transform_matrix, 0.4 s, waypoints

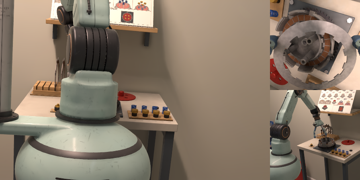R 474 23 125, -3 -31 -95, 22 93 -31, 131, tips 0 -73 148, 64 37 149, -63 37 149. Base. Camera -930 -11 431, 97 -11 -24, -9 -99 9
matrix: -0.974 0.225 -0.031 0.474 0.223 0.925 -0.307 0.023 -0.041 -0.306 -0.951 0.125; gripper: 0.131; thumb: 0.000 -0.073 0.148; index: 0.064 0.037 0.149; middle: -0.063 0.037 0.149
base: 0.000 0.000 0.000

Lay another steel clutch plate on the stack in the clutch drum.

matrix: -0.889 0.458 -0.026 0.475 0.458 0.881 -0.119 -0.007 -0.031 -0.117 -0.993 0.119; gripper: 0.116; thumb: 0.000 -0.059 0.151; index: 0.043 0.024 0.153; middle: -0.042 0.026 0.152
